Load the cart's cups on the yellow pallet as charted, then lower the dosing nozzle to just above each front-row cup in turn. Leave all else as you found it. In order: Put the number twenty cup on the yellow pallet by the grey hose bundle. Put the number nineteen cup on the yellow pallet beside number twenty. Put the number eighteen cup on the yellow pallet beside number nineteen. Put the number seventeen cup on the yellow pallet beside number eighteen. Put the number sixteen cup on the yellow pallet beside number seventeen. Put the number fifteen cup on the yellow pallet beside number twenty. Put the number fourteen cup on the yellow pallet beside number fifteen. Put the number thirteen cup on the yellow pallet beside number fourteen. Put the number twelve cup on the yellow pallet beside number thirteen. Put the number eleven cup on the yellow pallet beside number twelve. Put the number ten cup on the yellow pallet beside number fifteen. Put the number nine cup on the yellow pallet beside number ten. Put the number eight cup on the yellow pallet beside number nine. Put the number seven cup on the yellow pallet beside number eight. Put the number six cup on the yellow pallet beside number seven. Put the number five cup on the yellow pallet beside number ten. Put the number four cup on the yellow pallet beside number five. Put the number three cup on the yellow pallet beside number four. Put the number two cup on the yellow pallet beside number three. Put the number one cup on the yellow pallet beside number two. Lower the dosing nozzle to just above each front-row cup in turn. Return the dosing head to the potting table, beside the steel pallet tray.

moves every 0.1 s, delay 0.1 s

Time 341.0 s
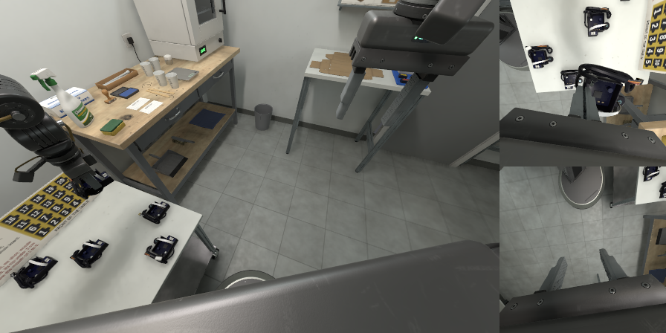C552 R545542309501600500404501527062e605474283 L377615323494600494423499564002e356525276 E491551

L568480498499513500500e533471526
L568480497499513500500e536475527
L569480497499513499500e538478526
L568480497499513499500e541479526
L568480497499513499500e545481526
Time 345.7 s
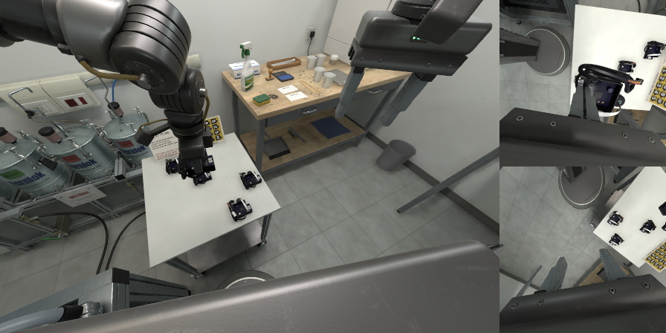C552 R545542309500600500404500527062e606474279 L463589319492600497471500596002e416498305 E490551

B500500584
B500500584
B500500583
B500500582
B500500581
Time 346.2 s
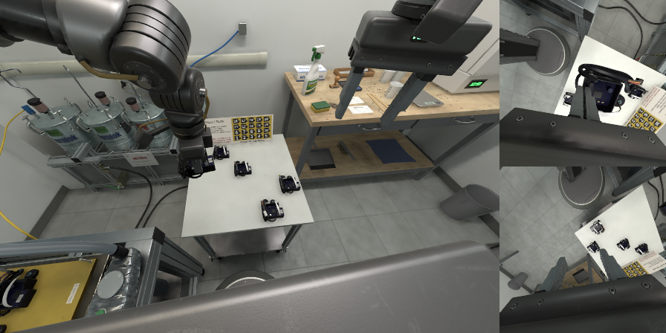C552 R545542309500600500404500527062e606474279 L463589319492600497471500596002e416498305 E491551

B500500578
B500500576
B500500573
B500500570
B500500566
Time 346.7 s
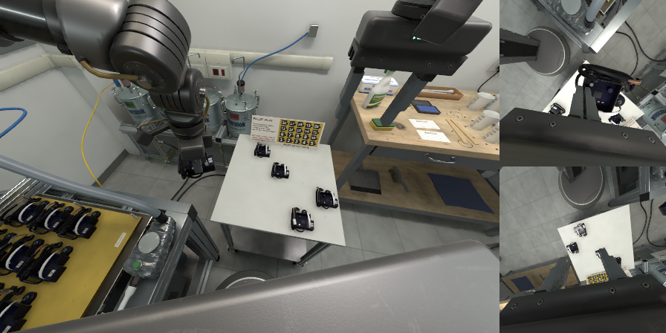C552 R545542309500600500404500527062e606474280 L463589319492600497471500596002e415498305 E491551

B500500562
B500500558
B500500552
L501499500 B500500548
B500500543
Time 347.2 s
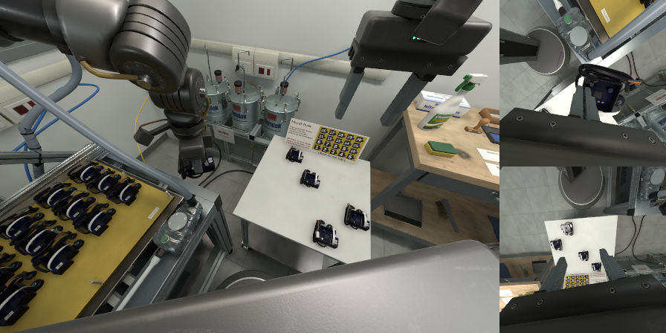C552 R545542309500600500404501527062e606474281 L463589319492600497471500596002e415498304 E491551

B500500538
R501500499 B500500532
B500500526
B500500520
R501500500 B500500515
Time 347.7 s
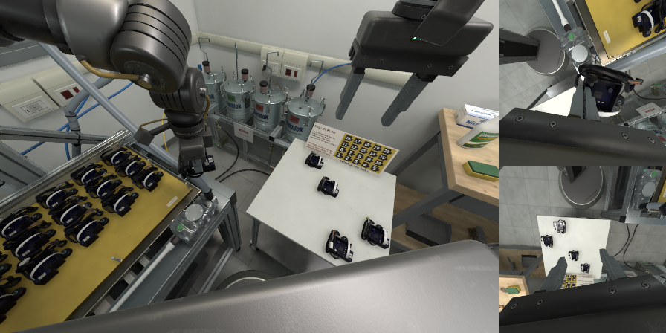C552 R545542309501600500404501527062e605474282 L463589319492600497471500596002e414498303 E491551

R501500500 L501500500 B500500509
hold
hold
L494493493500503500500
L486485484500508500500
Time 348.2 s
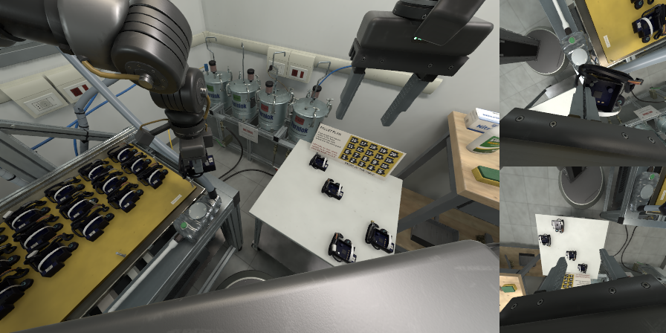C552 R545542309500600500404500527062e604474283 L463589319492600497472500596002e413498302 E491551

L473478474500513500500
L464478468500516500500
L461486471500515500500
L462496478500514500500
L464506485499515501500e467503483
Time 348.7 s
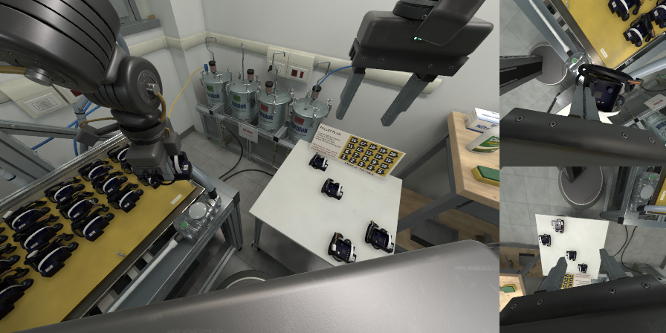C552 R545542309500600500404500527062e605474283 L448581307492600500494500600002e398492293 E491551

L464515490499517501500e468508486
L458527493500518501500e467512487
L449537493500519500500e460520486
L445543494500519500500e455531487
R498500500 L445545495501519500500e453541486
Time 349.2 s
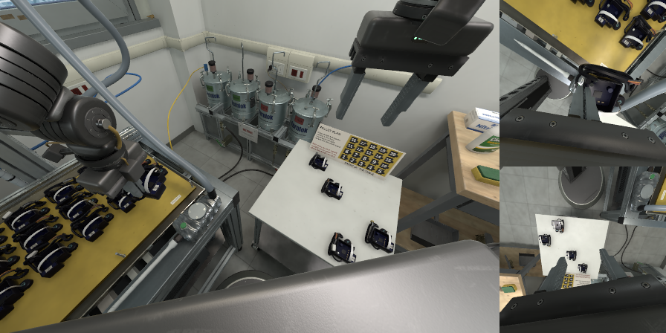C552 R545542309500600500404500528062e604474283 L426593302492600502525501597002e380497285 E490551

L447544497501518501500e454544483
L451541497501517501500e458543479
L461535499500516501500e468536482
L474530502501513501500e479529489
L486531510501508501500e490527502
